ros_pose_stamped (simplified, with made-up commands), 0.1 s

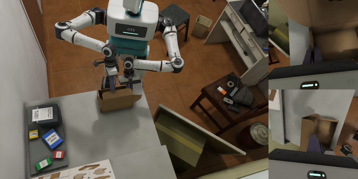R 529 -72 1037, 40 14 -90, -86 -29 -43, 0. L 476 46 862, 45 15 -88, 32 -95 0, 9. Base. Camera 1146 -33 2144, -49 7 -87, -7 99 12
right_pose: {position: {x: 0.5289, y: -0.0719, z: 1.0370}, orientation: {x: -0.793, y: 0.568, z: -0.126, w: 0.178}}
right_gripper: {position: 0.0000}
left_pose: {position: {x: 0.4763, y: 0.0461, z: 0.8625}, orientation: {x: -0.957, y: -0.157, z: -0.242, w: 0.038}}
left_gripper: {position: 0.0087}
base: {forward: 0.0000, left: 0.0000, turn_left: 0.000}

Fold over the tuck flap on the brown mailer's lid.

right_pose: {position: {x: 0.5108, y: -0.0971, z: 1.0500}, orientation: {x: -0.788, y: 0.576, z: -0.123, w: 0.178}}
right_gripper: {position: 0.0300}
left_pose: {position: {x: 0.4764, y: 0.0463, z: 0.8615}, orientation: {x: -0.958, y: -0.156, z: -0.239, w: 0.039}}
left_gripper: {position: 0.0000}
